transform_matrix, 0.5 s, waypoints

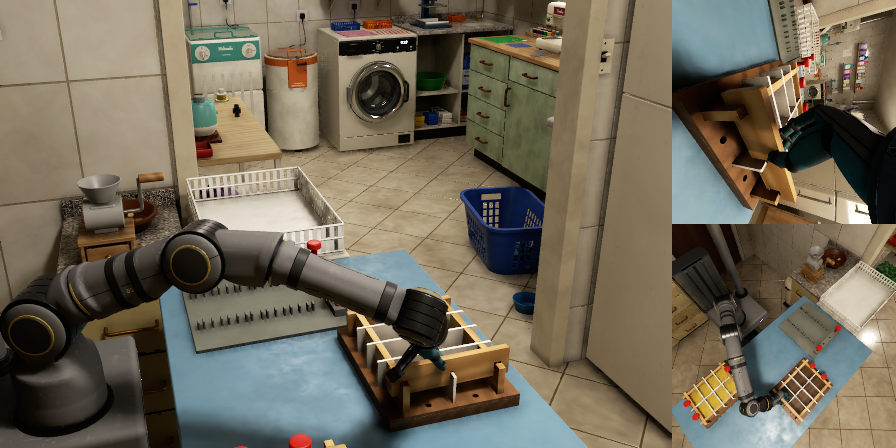R 637 -123 95, 54 5 -84, -3 100 4, 8, tips 13 27 104, 20 48 106, 6 48 105. Base. Camera 190 -1015 752, 28 88 -39, 95 -31 -2
matrix: -0.842 -0.035 0.538 0.637 -0.010 0.999 0.048 -0.123 -0.539 0.035 -0.842 0.095; gripper: 0.008; thumb: 0.013 0.027 0.104; index: 0.020 0.048 0.106; middle: 0.006 0.048 0.105
base: 0.000 0.000 0.000

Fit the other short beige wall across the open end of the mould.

matrix: -0.842 -0.034 0.538 0.636 -0.010 0.999 0.048 -0.123 -0.539 0.035 -0.841 0.072; gripper: 0.000; thumb: 0.014 0.034 0.102; index: 0.019 0.044 0.105; middle: 0.005 0.045 0.104
